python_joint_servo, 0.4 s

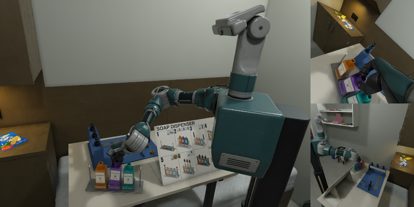R joints 78 24 -105 111 34 -102 125, 508 -37 153, 13 -7 -99, 83 -54 15, 13, tips 14 32 124, 23 60 126, 6 61 126, -10 43 56, -22 42 51. Torso joints 806. Base. Camera 137 634 741, 27 -90 -36, -95 -30 5
arm.servo_j([1.364, 0.420, -1.839, 1.944, 0.595, -1.782, 2.182])
arm.gripper.move(0.013)
arm.move_thumb(0.014, 0.032, 0.124)
arm.move_index(0.023, 0.060, 0.126)
arm.move_middle(0.006, 0.061, 0.126)
arm.move_ring(-0.010, 0.043, 0.056)
arm.move_little(-0.022, 0.042, 0.051)
torso.move(0.806)
base.move(0.000, 0.000, 0.000)

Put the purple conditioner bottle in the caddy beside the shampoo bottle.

arm.servo_j([1.351, 0.423, -1.837, 1.926, 0.597, -1.759, 2.173])
arm.gripper.move(0.000)
arm.move_thumb(0.016, 0.050, 0.118)
arm.move_index(0.022, 0.050, 0.123)
arm.move_middle(0.005, 0.052, 0.122)
arm.move_ring(-0.010, 0.044, 0.055)
